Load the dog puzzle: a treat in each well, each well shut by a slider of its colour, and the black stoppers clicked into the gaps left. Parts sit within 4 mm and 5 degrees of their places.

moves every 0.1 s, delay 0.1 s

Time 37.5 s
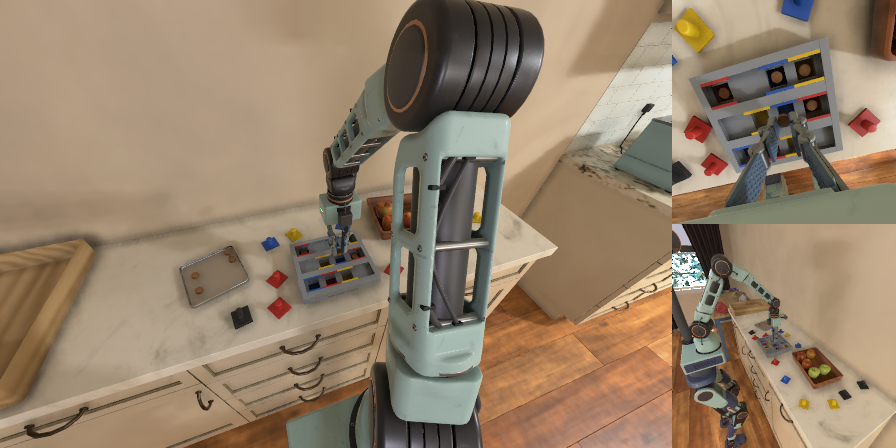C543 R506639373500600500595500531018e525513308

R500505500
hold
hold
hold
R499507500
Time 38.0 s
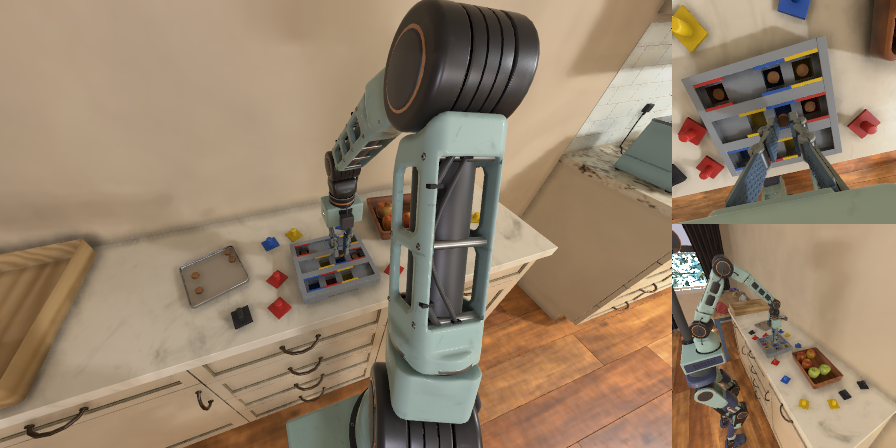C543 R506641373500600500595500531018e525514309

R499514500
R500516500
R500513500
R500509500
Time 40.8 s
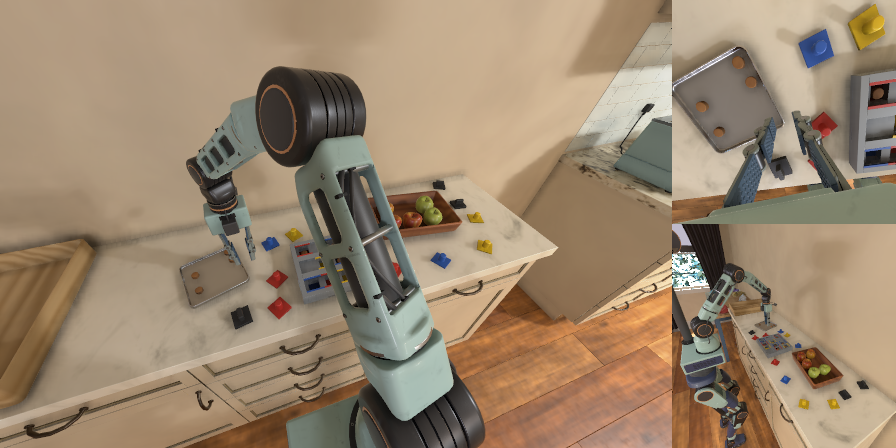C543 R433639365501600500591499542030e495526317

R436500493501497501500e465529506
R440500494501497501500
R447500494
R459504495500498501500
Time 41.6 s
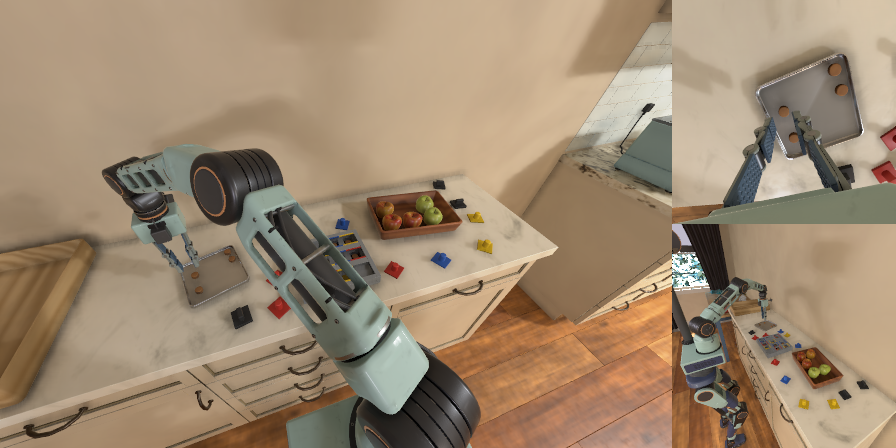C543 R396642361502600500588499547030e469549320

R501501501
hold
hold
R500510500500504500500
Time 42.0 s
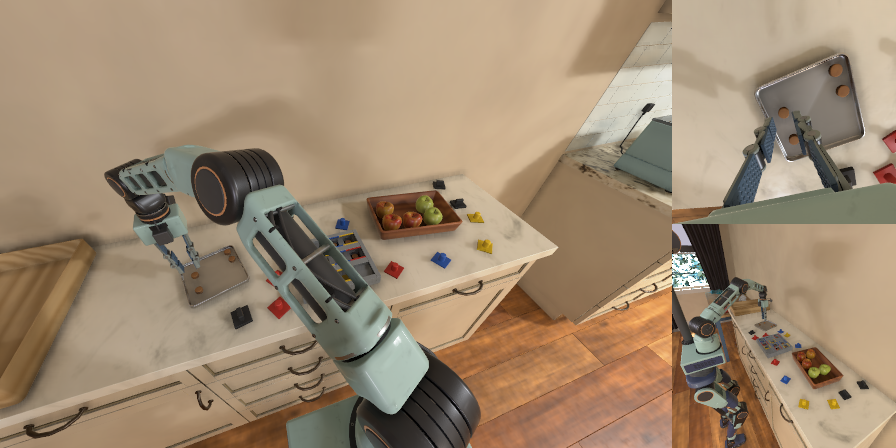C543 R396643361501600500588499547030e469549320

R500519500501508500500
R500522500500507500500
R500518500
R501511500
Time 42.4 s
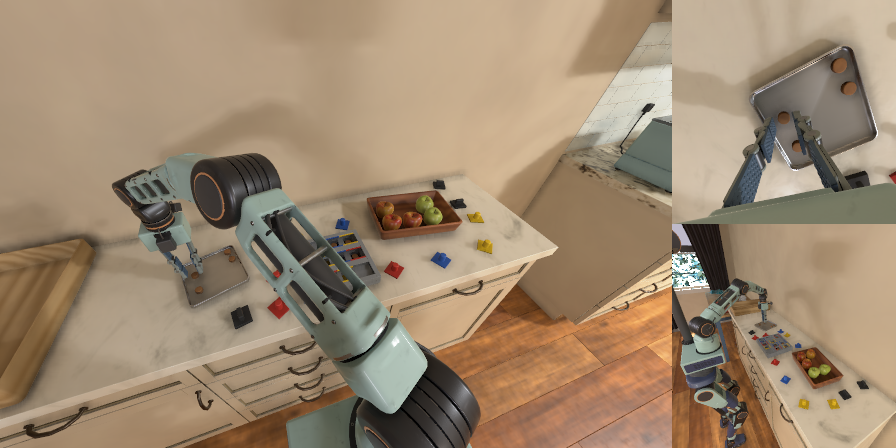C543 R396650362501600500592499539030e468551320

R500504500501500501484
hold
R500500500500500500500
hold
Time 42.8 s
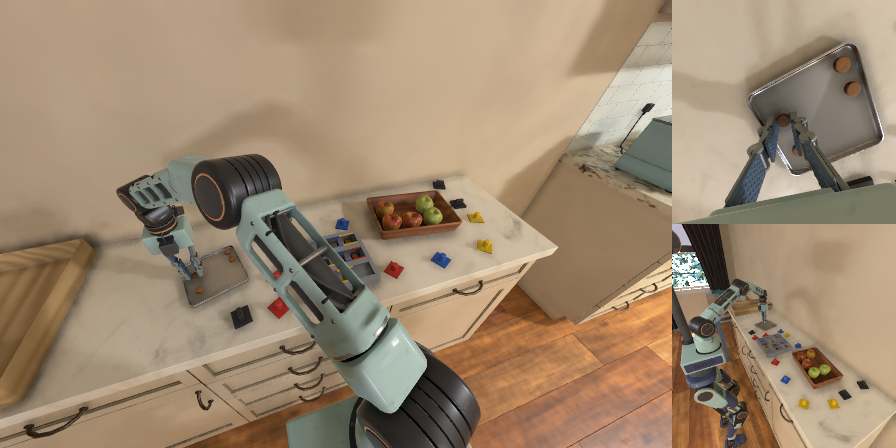C543 R396652362500600501592499539020e467552321

hold
hold
R500498500500500500492
R501489500
R506481500
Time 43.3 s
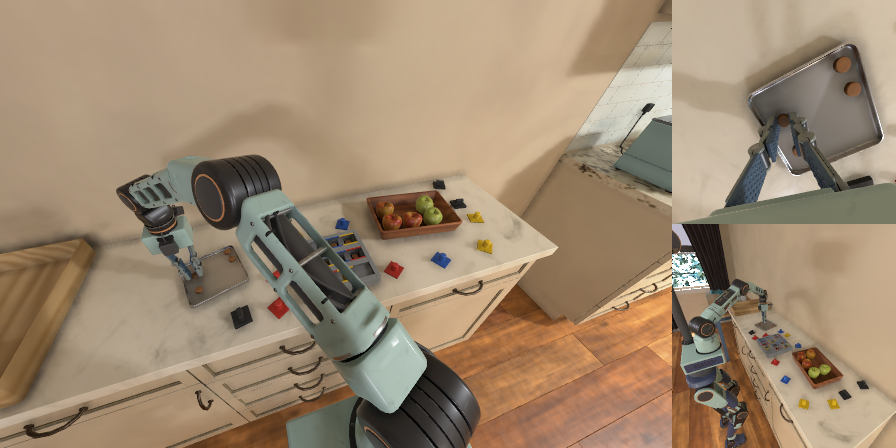C543 R396651361501600500592499539019e468551320

R521481502
R538488504
R553492505499501500500
R561493505499502499500
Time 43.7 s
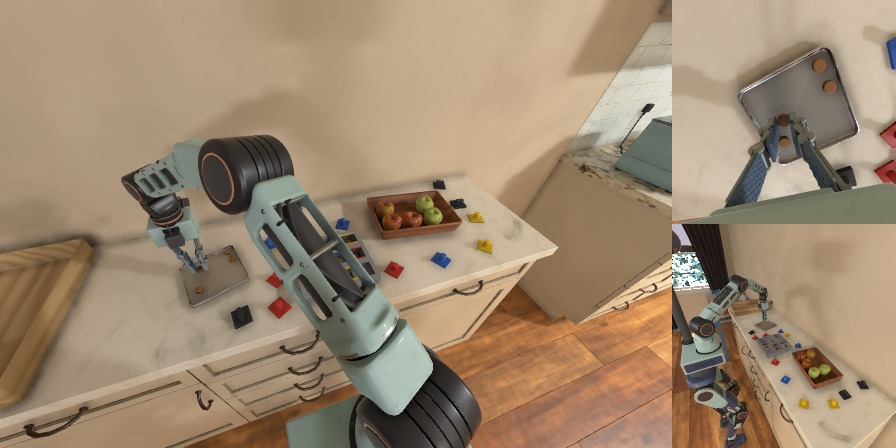C543 R405645362500600501592500539018e475542320

R563493505499502499500
R563494505500502499500
R563495505500502499500e538475494
R563494505499502499500
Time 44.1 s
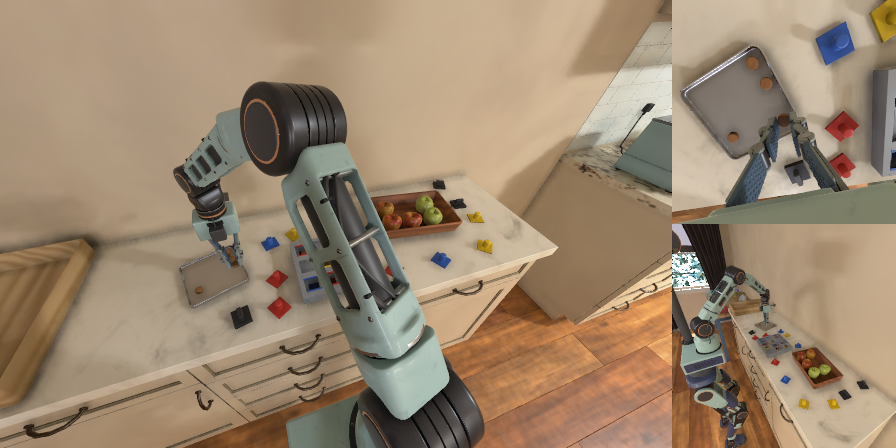C543 R432642364500600501593500536018e492528317

R563494506
R563495506499501499500
R564495505500502499500
R562494505500502499500
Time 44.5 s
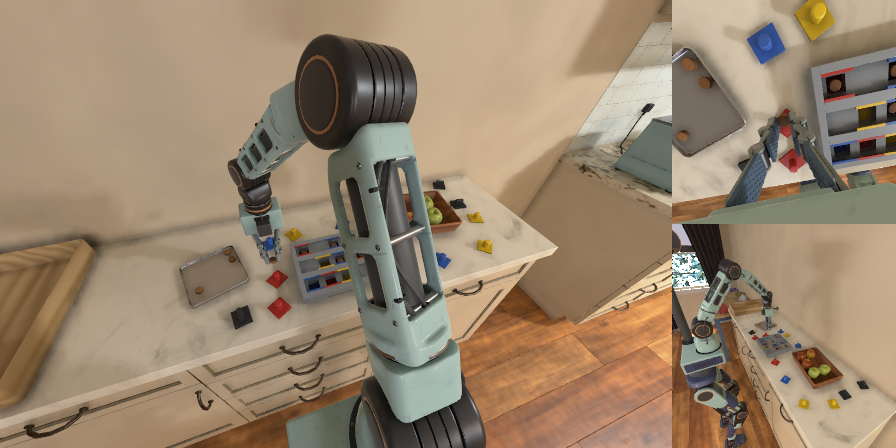C543 R460640366500600500594500534018e507519314

R560494505
R555496505499502499500
R543500504
R530504502
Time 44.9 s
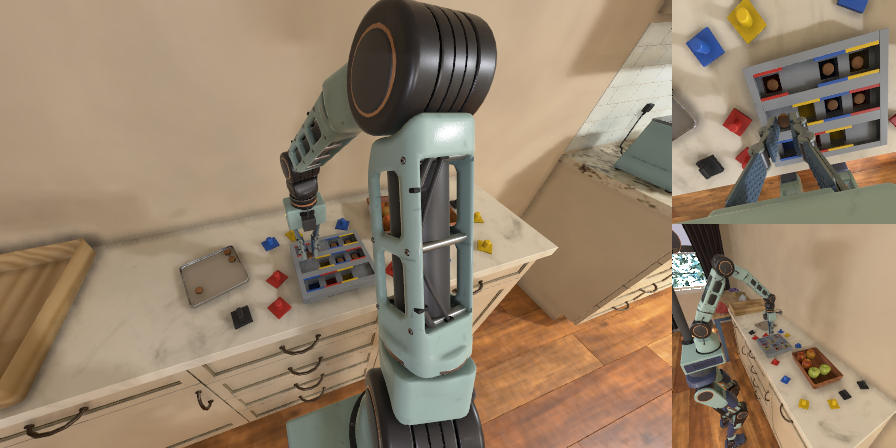C543 R488638368500600500595500531018e520513308

R516506501
R505507501
hold
R499502500
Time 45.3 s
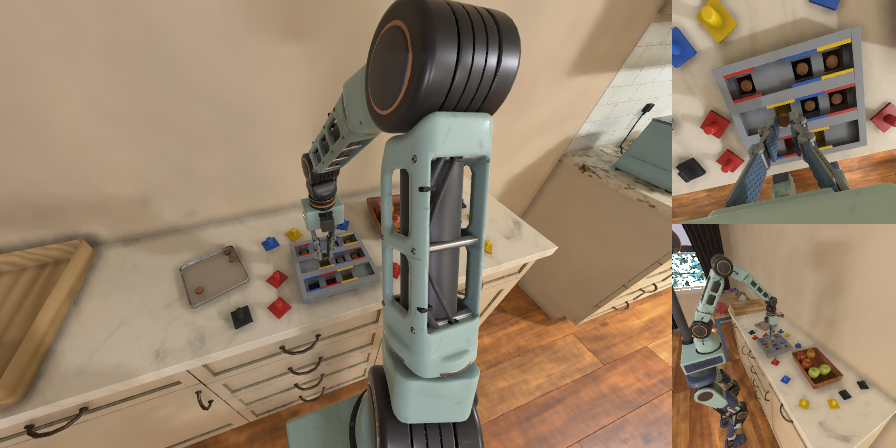C543 R494640369501600499595500531018e521514308

hold
hold
R500507500
R500514500501501501500
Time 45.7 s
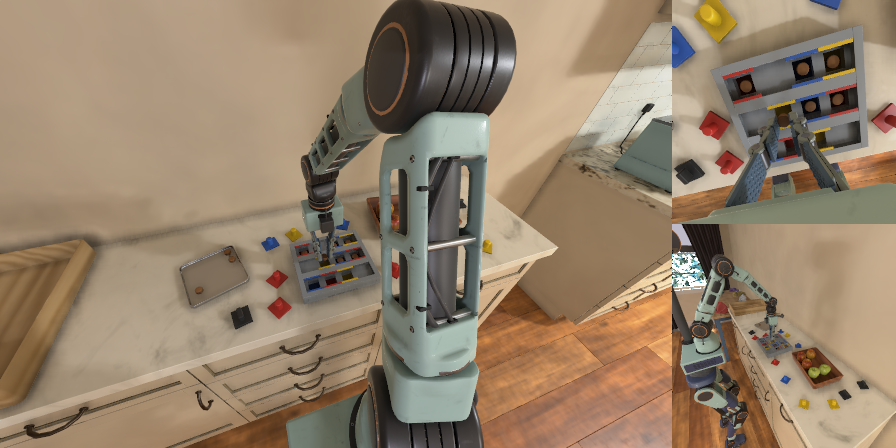C543 R494641369501600500595499531018e521514309

R500516500
R500514500500500500500
R500509500
R500506500
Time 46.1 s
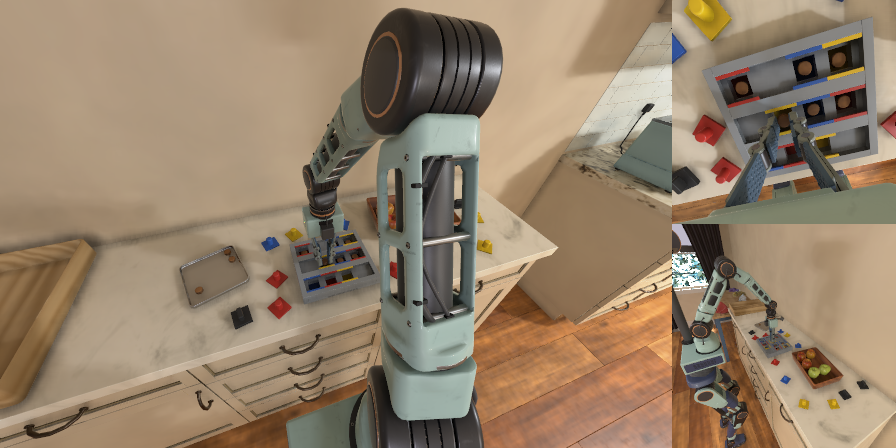C543 R494647369500600500595500530018e521516312

R500502500
hold
hold
R500500500500500500510
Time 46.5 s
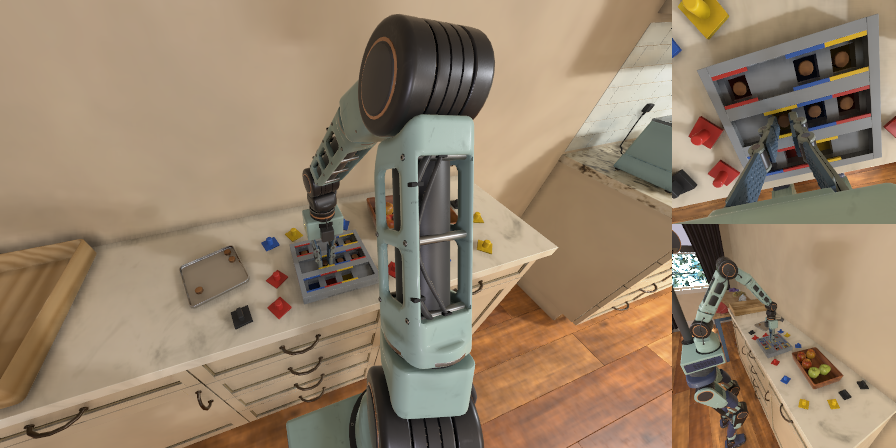C543 R494648369500600500595500531018e520516313

R500500500500500500506
hold
hold
R500494500
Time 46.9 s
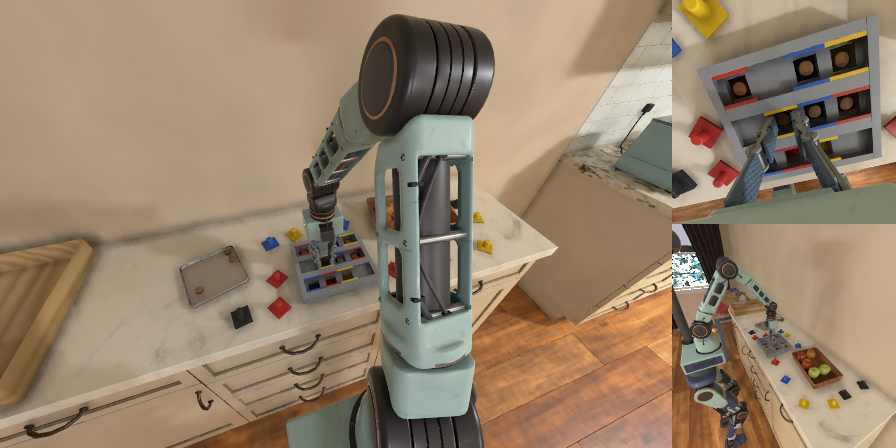C543 R494648369500600500595500531025e520516313

R500484500
R492479498500501500505
R477483494500504500500
R460490491500508500500
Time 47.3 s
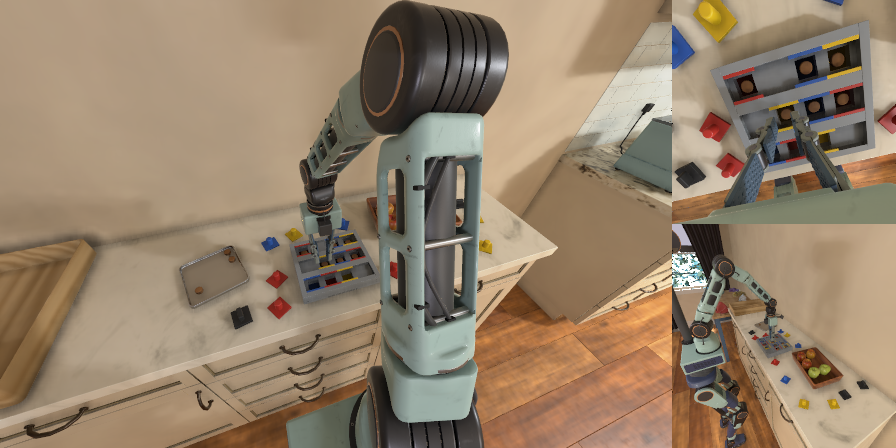C543 R491642368500600500596500529027e520514309

R448496488500510500500
R442498487500511500500e477505503
R441499486500512500500e476507505
R439499485500512501500
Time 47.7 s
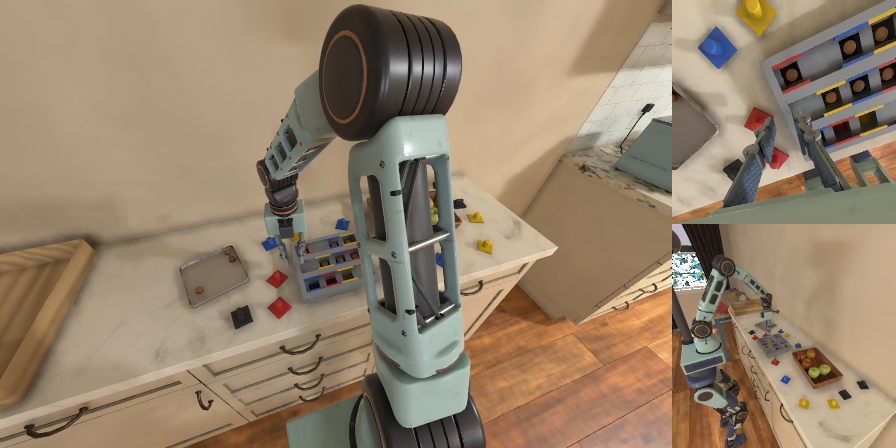C543 R469640363501600500599499514030e512515308

R438499485500512501500
R438499486500512501500
R439499486500512500500
R441499486500512500500
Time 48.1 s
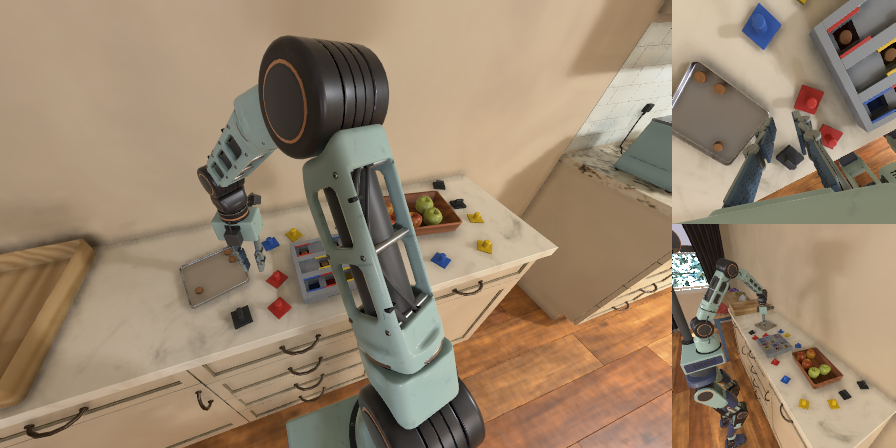C543 R442639357501600500600499496030e499519310

R439499485500512501500
R442499486500511501500
R446499487500510501500
R456502490500508501500
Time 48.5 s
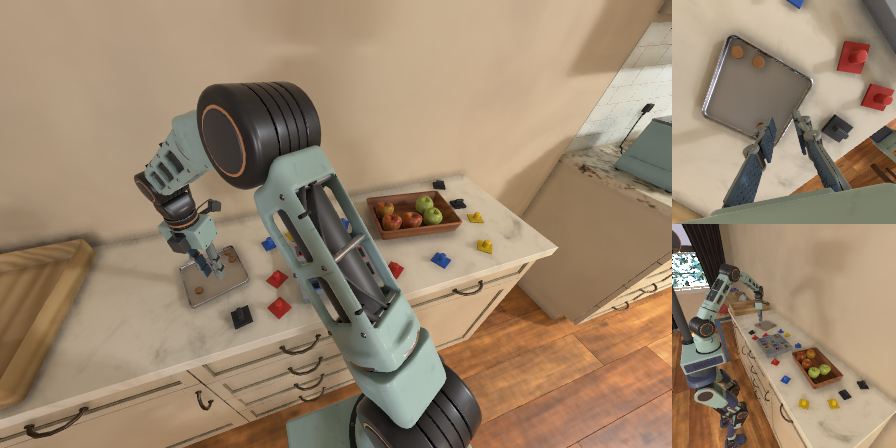C543 R416639351501600500598499478030e483527310

R469507493500506501500
R483510496501504501500
R494510499
R499507500
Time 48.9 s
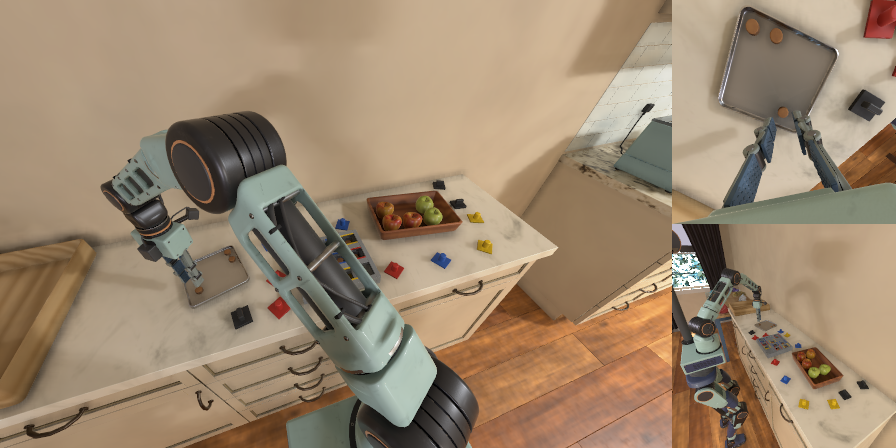C543 R404642348501600501595499470030e473534309

hold
hold
hold
R500510500
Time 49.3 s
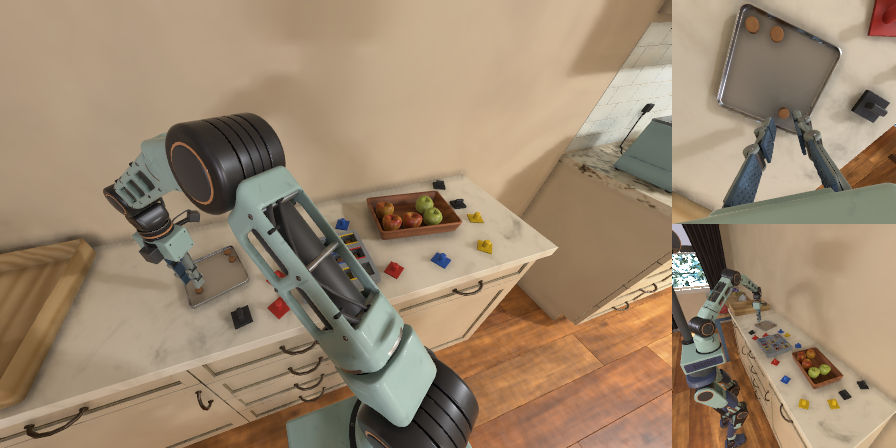C543 R404643349501600501595500470030e473535310

R500519501
R500522501499500500500
R500517500
R500510500
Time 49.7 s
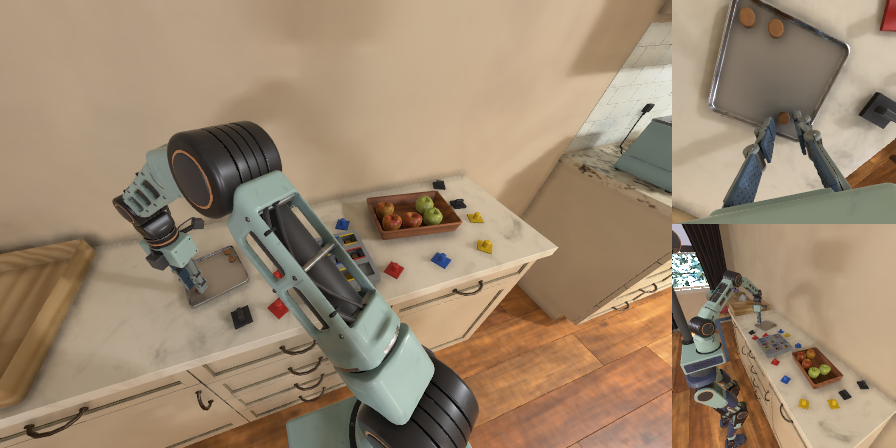C543 R404650349501600500595499470030e471537311

R500504500500499500484
hold
hold
hold
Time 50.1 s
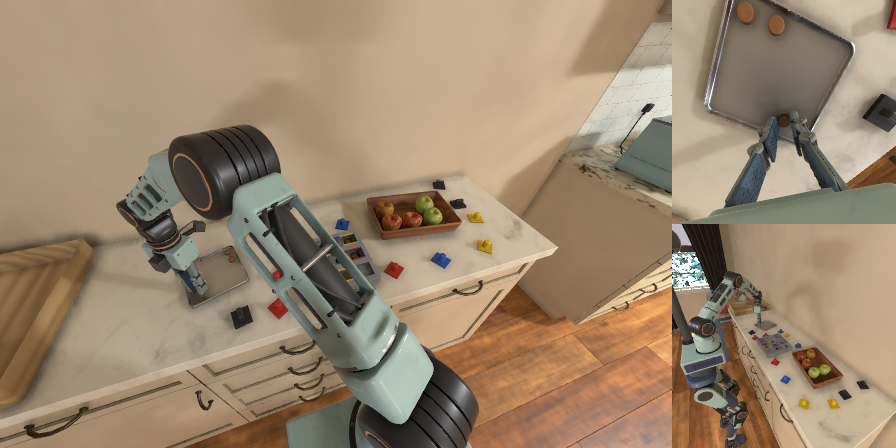C543 R404652349500600500596499471019e470539312

hold
R500500500500500500492
R501498500
R502489500
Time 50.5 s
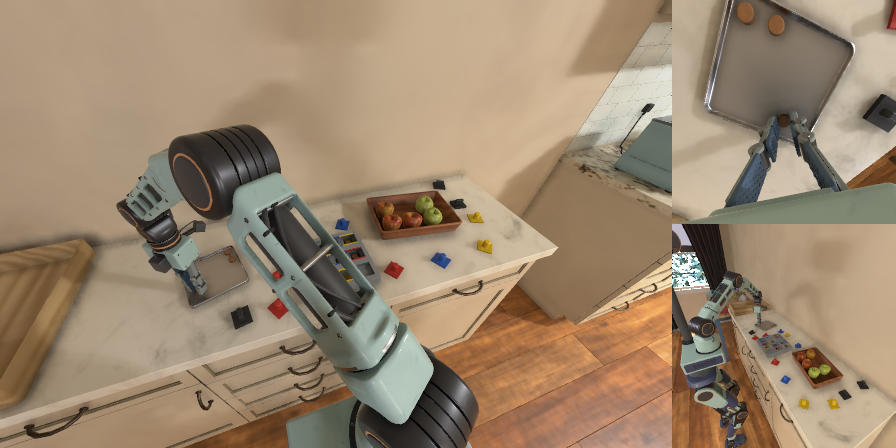C543 R404652349501600500596499471019e471538312

R507480501500499500500
R525481502500496500500e522480499
R544488503500493500500e532474500
R558491505500491500500e539471498
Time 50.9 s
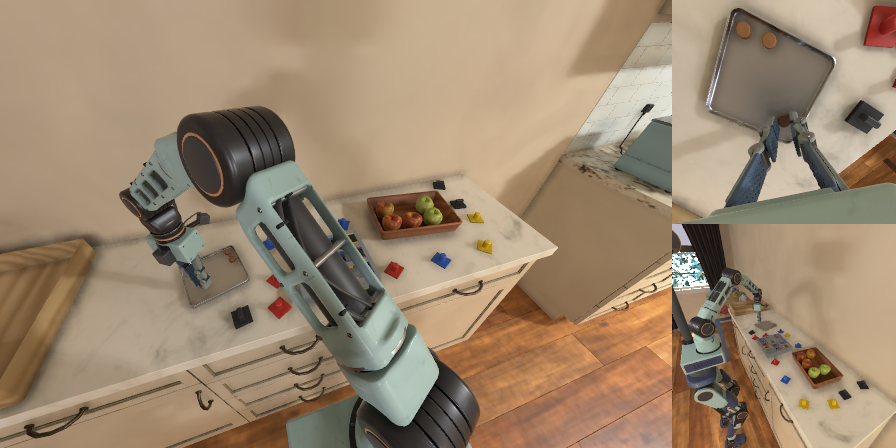C543 R412645349500600500597500475019e476533311

R564492506500490499500
R566493506499489499500
R567494506499489499500
R568494506499489499500
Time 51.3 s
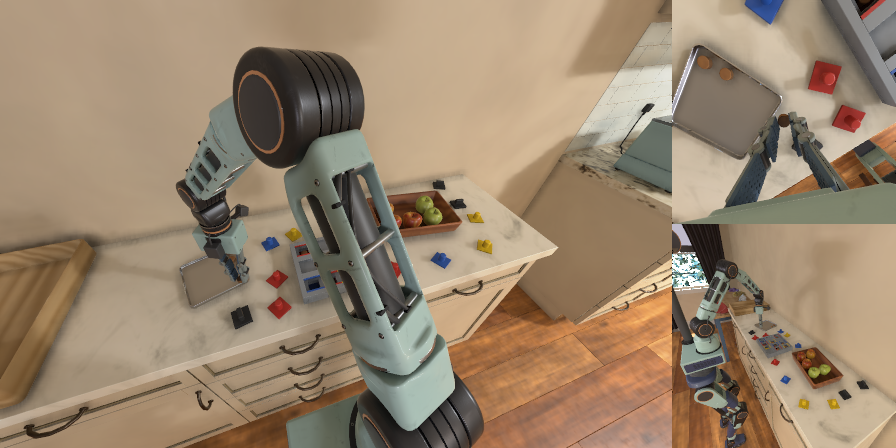C543 R440642352500600500600500491019e493521309

R567494505500489499500
R567495506500489499500
R568495506500489499500
R567496506499489499500
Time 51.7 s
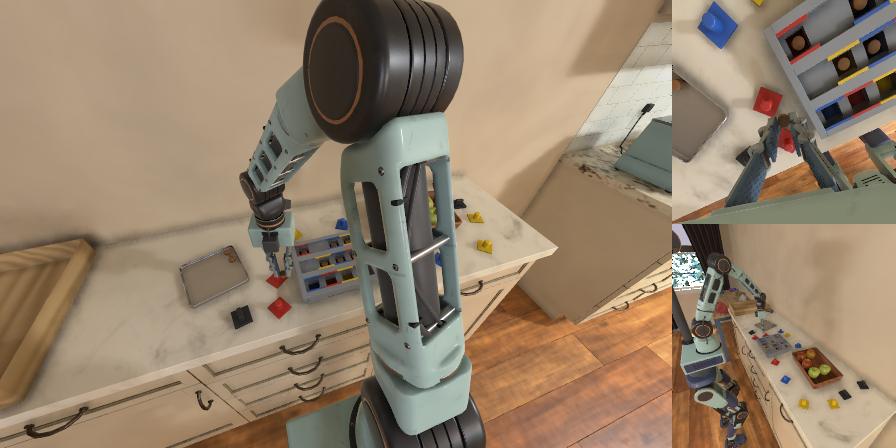C543 R469640354499600501600501508019e509513303

R567496506499489499500
R564496506500489499500
R560497505500490499500
R549500504500492499500
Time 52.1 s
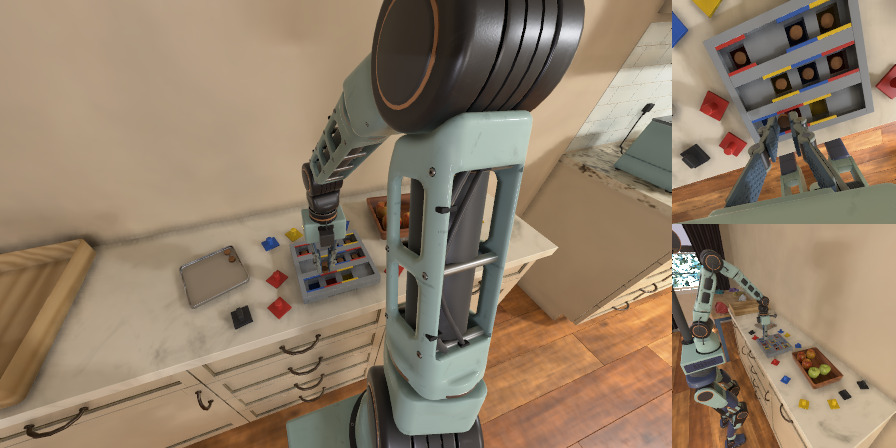C543 R498638356499600500597501524019e521508297

R536503503500494499500
R519506502
R506508501
R500506501
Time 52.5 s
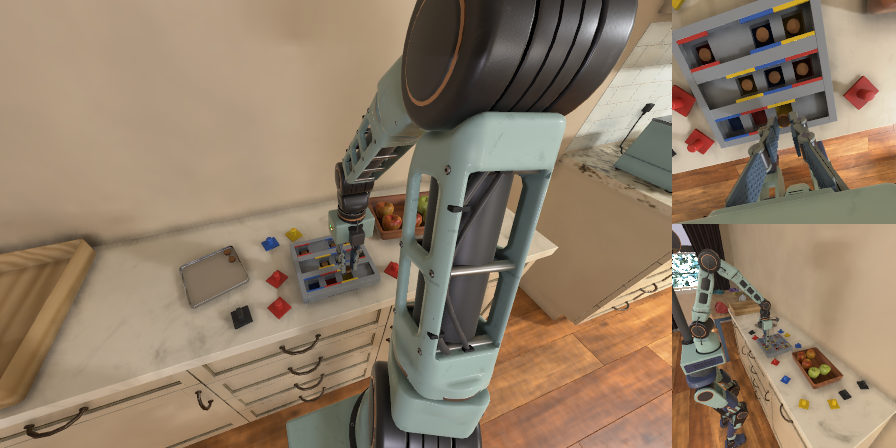C543 R511640357500600500595500531019e526508296

hold
hold
R500507500
R500514500
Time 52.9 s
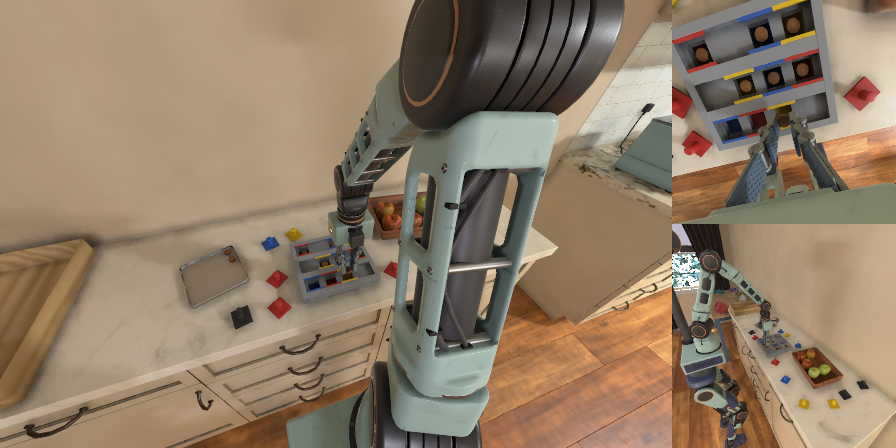C543 R511641357500600500595500531019e526508297

R500516500500500499500
R500514499
R500509500
R500505500
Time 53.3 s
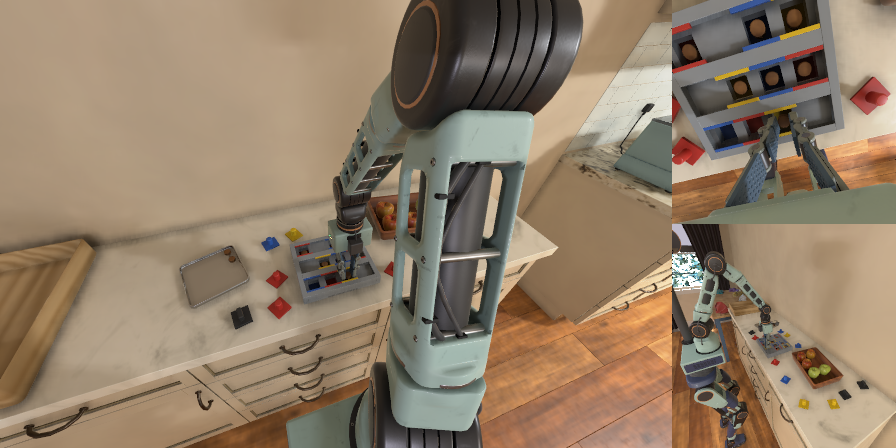C543 R511647357501600500595499531019e525510302

R500502500
hold
hold
R500500500500500500510
R500500500500500500506
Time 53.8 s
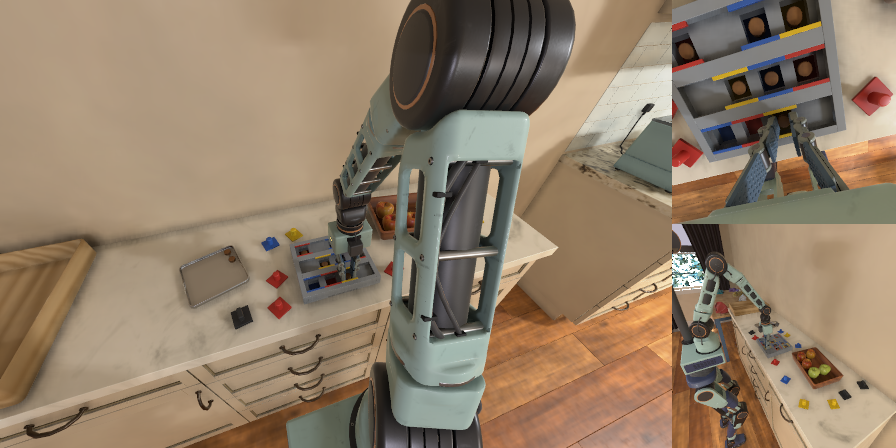C543 R511648357501600500595499531019e525511303

hold
hold
R500498500
R500489500
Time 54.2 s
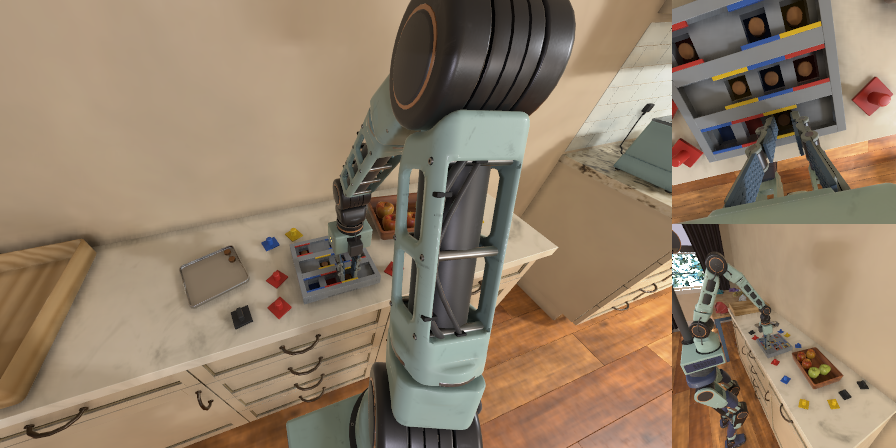C543 R511648357501600500595499531025e525511303

R497480501500501500505
R484480503500505500500
R468486506500511500500
R452493510499517500500
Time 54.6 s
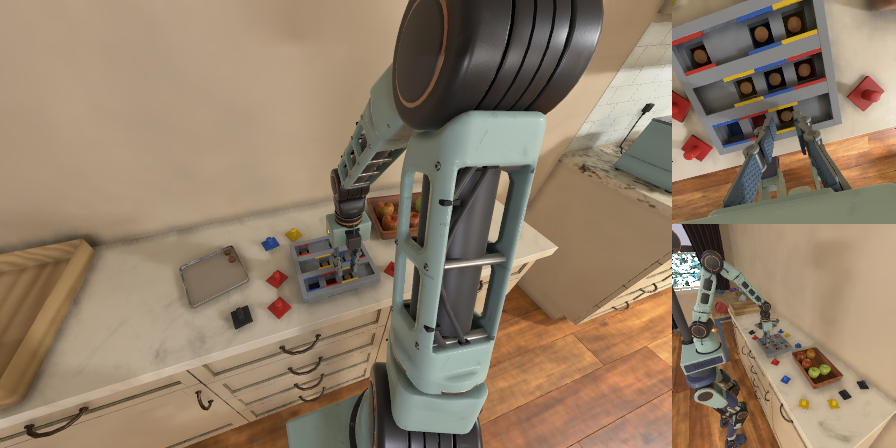C543 R508642358501600500596499528030e524509299

R443498512499520501500e482509518
R439500513500521501500e479511520
R438499513500522500500e475512519
R437498513501523500500
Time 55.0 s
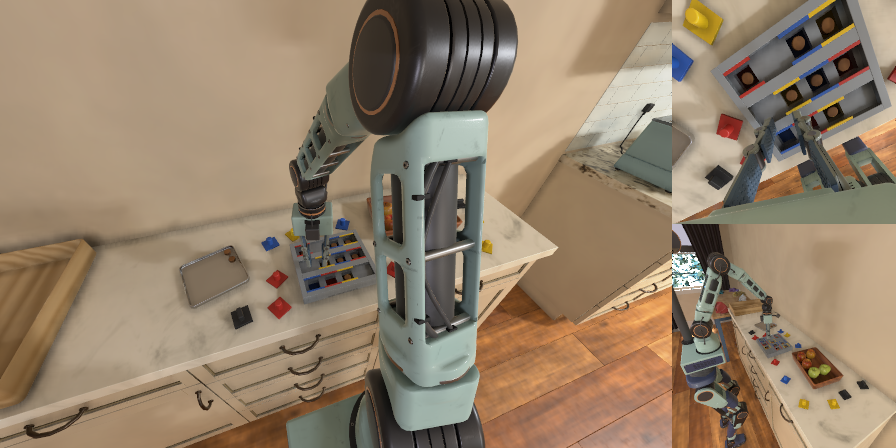C543 R482640363501600499600499496030e513514307

R438499513501522501500
R438499513500522501500
R437499513500523501500
R438500513501522501500
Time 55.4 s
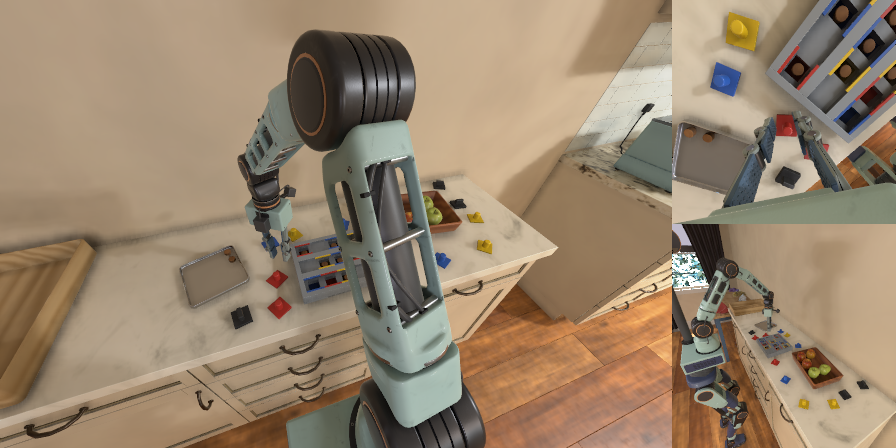C543 R458639369501600499594499467030e502520312

R439499512501522501500
R442499512501521501500
R448500511501518500500
R461505508501514500500
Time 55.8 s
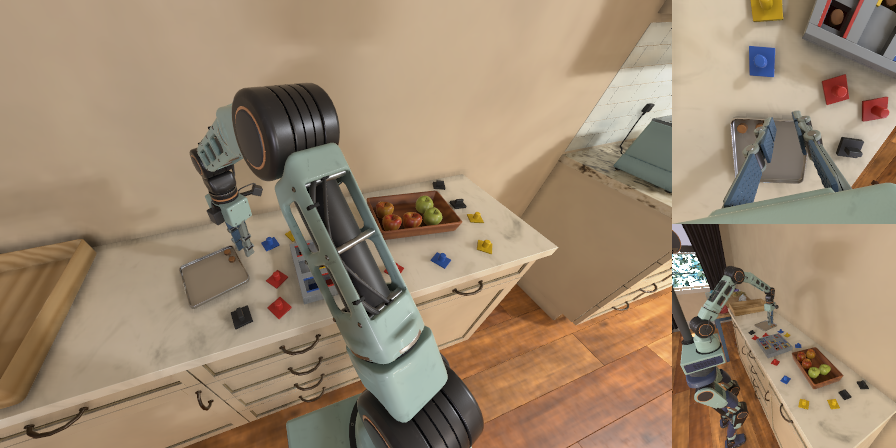C543 R432639374501600499578499438030e486531317

R476509506501509501500
R489510503
R497508501
R500505500
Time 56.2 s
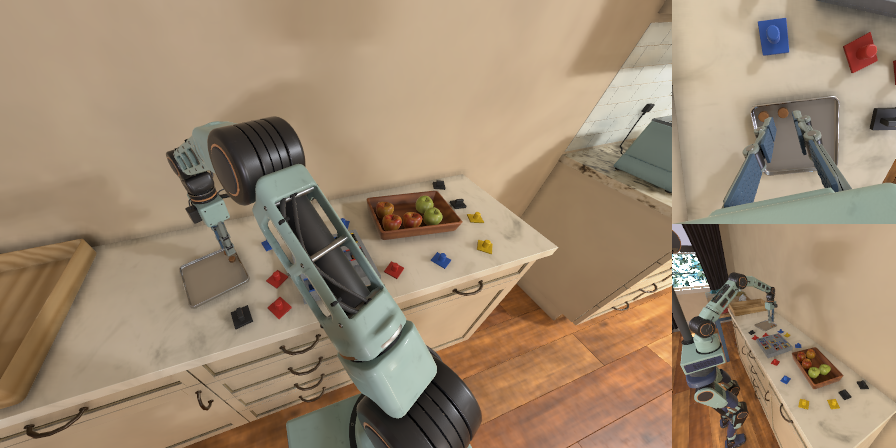C543 R419642377501600500568499427030e477540320

hold
hold
hold
R500509500500503500500
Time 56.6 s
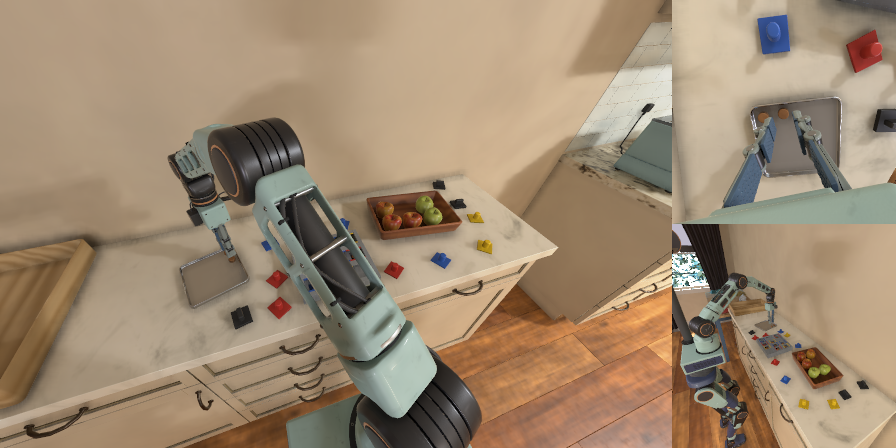C543 R420643377501600500568500427030e477540320

R501519500500505500500
R501523500
R500518499500501500500
R500510499
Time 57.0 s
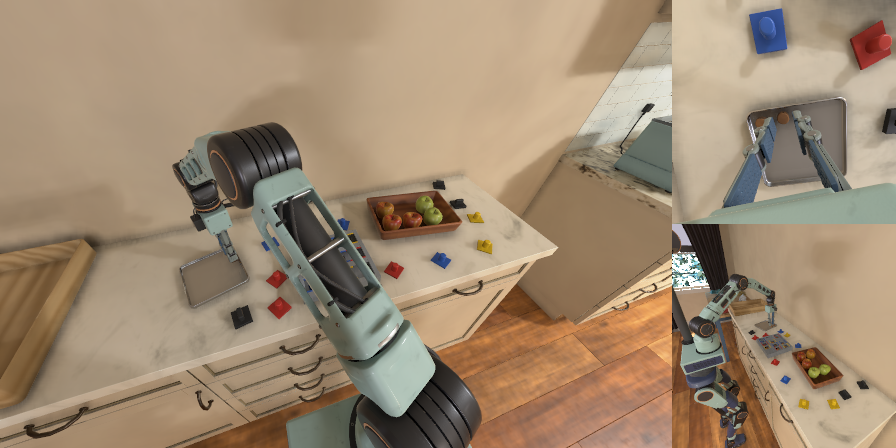C543 R420649377501600500565500424030e476542321

R500504500500500500484
hold
R500501500
hold
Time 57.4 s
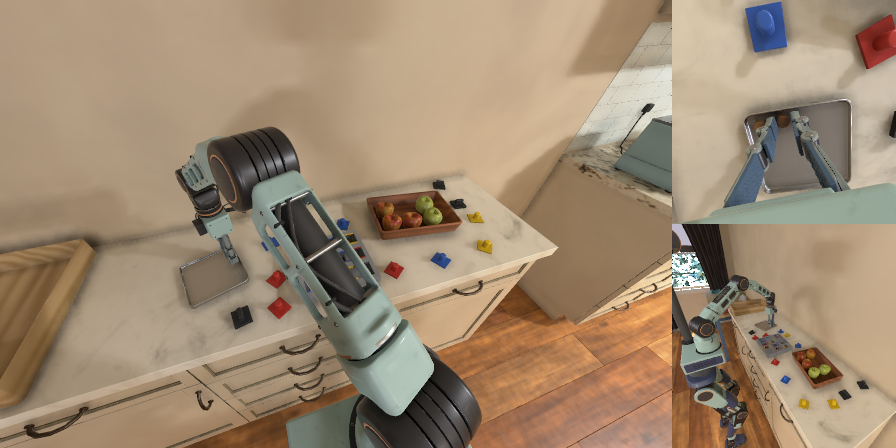C543 R420652377501600500565500424020e475543321

hold
R500500500500500500491
R500499500
R501490500
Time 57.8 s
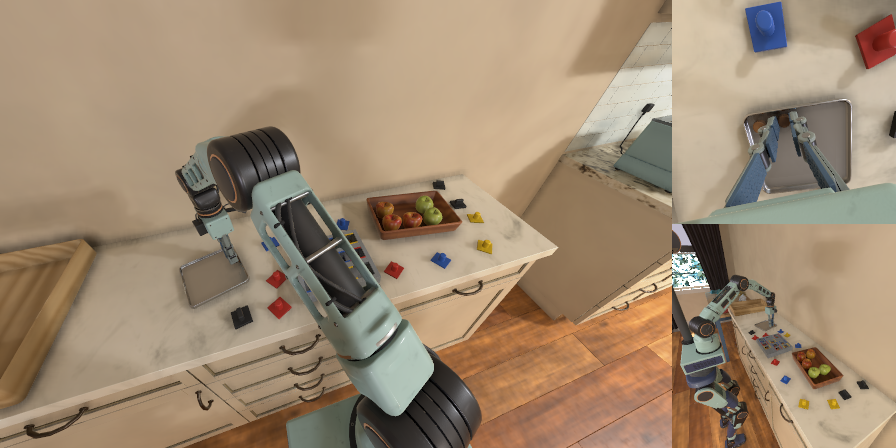C543 R420652377501600500565500424018e475543321

R505481499500498500500
R520480494500492500500
R536485489500485500500
R549489486499479500500
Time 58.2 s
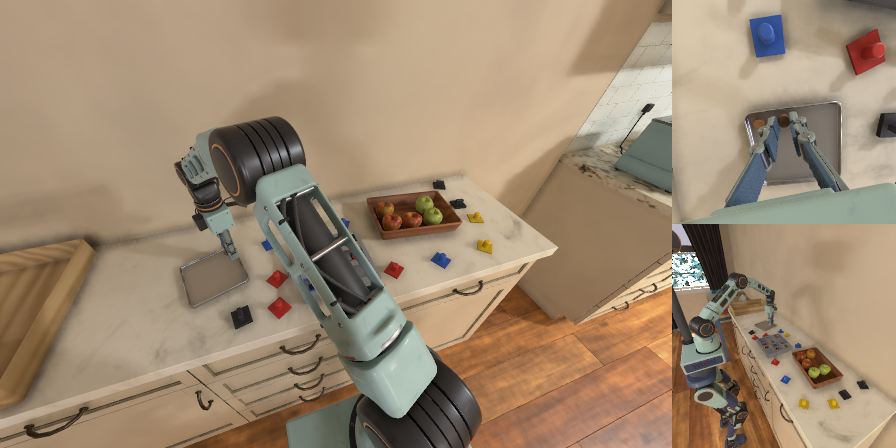C543 R424646375501600500569500428018e479538319

R557490484499476500500e542467491
R560491483499475500500e544469488
R560491483499475499500e540473485
R560493483499474499500
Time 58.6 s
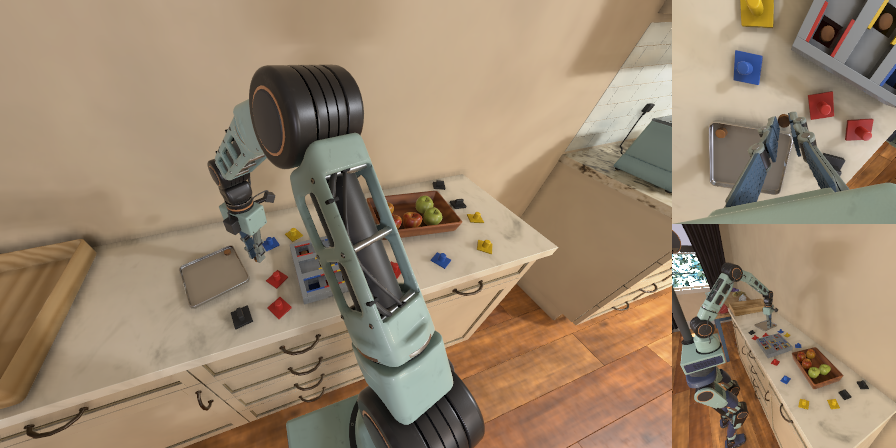C543 R447642369499600501589501455018e496523314

R560494483499474499500
R560495483499474499500
R560495483499474499500
R557496484499476499500
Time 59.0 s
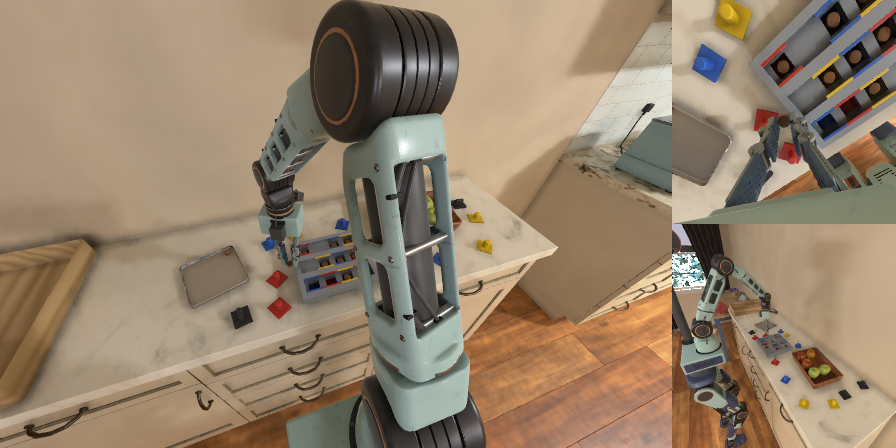C543 R473639361500600500600500493018e512513305

R553497485500478499500
R540500489500483499500
R527504492499488499500
R514507496499493499500
